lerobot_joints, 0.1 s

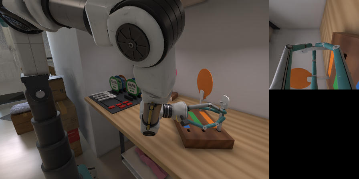R joints 58 69 -122 97 -27 -89 -3, 532 -604 946, 71 -70 -8, 31 40 -86, 17, tips 0 -15 199, 12 4 199, -15 9 200. Torso joints 453. Base. Camera -16 -716 1209, 61 73 -31, 75 -66 -4
{"j1.pos": 58.3, "j2.pos": 69.4, "j3.pos": -122.0, "j4.pos": 97.5, "j5.pos": -26.9, "j6.pos": -89.3, "j7.pos": -2.7, "grip.pos": 10, "thumb_x.pos": 0.0, "thumb_y.pos": -14.5, "thumb_z.pos": 198.5, "index_x.pos": 11.6, "index_y.pos": 4.4, "index_z.pos": 198.5, "middle_x.pos": -15.2, "middle_y.pos": 9.0, "middle_z.pos": 199.5, "t1.pos": 453.0, "forward.pos": 0.0, "left.pos": 0.0, "turn_left.pos": 0.0}

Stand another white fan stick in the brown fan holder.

{"j1.pos": 57.6, "j2.pos": 68.5, "j3.pos": -121.9, "j4.pos": 96.6, "j5.pos": -26.2, "j6.pos": -89.7, "j7.pos": -2.1, "grip.pos": 2, "thumb_x.pos": 0.0, "thumb_y.pos": -15.5, "thumb_z.pos": 198.5, "index_x.pos": 10.6, "index_y.pos": 6.4, "index_z.pos": 198.6, "middle_x.pos": -11.2, "middle_y.pos": 6.0, "middle_z.pos": 198.5, "t1.pos": 453.0, "forward.pos": 0.0, "left.pos": -0.2, "turn_left.pos": 0.0}
